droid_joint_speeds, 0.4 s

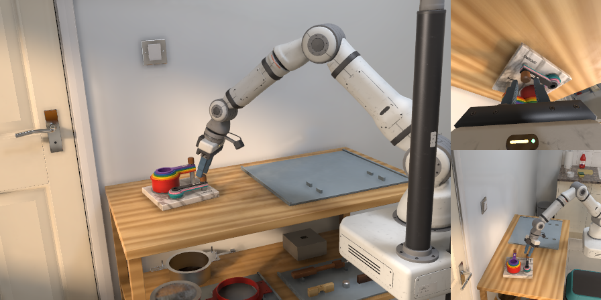R joints -40 38 89 6 30 -13, 571 448 88, 26 29 -92, -75 66 0, 33. Torso joints 404. Base. Camera -833 854 571, 91 -32 -27, -34 -94 -6

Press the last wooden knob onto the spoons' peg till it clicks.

[0.00, 0.02, 0.05, 0.02, -0.07, -0.02, 0.90, 0.000, 0.000, 0.000, 0.000]
